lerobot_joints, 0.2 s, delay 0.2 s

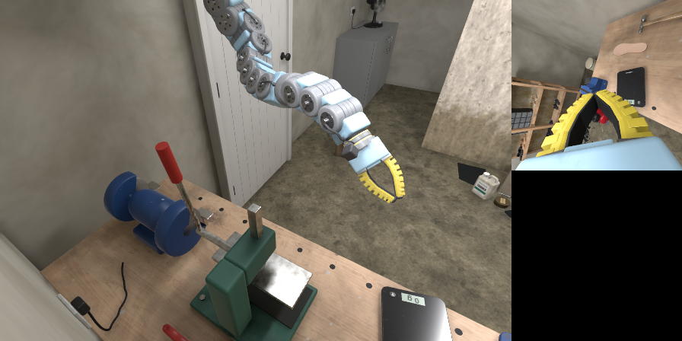R joints 52 15 26 14 37 -18 45, 208 -817 399, 15 -81 -56, -77 26 -59, 0. Torso joints 557. Base. Camera -218 -1117 867, 26 72 -64, 92 -39 -7
{"j1.pos": 51.8, "j2.pos": 14.8, "j3.pos": 26.0, "j4.pos": 14.1, "j5.pos": 36.8, "j6.pos": -18.0, "j7.pos": 45.0, "grip.pos": 0, "t1.pos": 557.2, "forward.pos": 0.0, "left.pos": 0.0, "turn_left.pos": 0.0}

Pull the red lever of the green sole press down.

{"j1.pos": 50.7, "j2.pos": 12.2, "j3.pos": 29.3, "j4.pos": 16.7, "j5.pos": 36.7, "j6.pos": -19.2, "j7.pos": 54.8, "grip.pos": 43, "t1.pos": 557.2, "forward.pos": 0.0, "left.pos": 0.0, "turn_left.pos": 0.0}
